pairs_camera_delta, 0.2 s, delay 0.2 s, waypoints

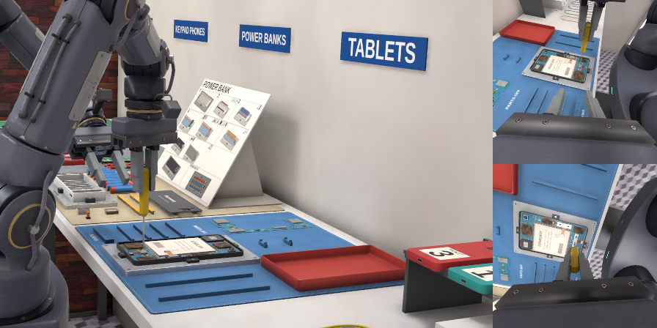R -182 37 1457, -3 98 18, -73 10 -67, 15. L -261 28 1606, 42 75 -51, -82 7 -56, 40. Base. Camera 1301, 4 -98 -18

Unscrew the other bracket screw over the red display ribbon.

R: position x=+5 y=+4 z=-9 rotation rx=-2.1 ry=+52.5 rz=+9.7 grip=-15 | L: position x=+0 y=+0 z=+0 | base forward=+0 left=-1 turn_left=+0.0
